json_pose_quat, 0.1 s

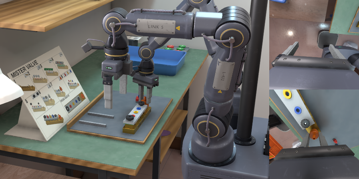R 418 -249 876, 1 0 -100, 91 -40 1, 32. L 326 361 1135, 0 0 -100, 0 -100 0, 110. Base. Camera -96 1501 1630, 29 -89 -36, -95 -31 2
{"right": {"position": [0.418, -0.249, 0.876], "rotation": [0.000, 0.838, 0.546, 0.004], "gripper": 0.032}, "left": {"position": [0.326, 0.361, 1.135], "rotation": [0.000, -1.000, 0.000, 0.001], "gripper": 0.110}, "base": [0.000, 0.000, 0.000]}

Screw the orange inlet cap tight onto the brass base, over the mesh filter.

{"right": {"position": [0.419, -0.249, 0.876], "rotation": [-0.003, 0.952, 0.307, 0.003], "gripper": 0.024}, "left": {"position": [0.327, 0.361, 1.135]}}
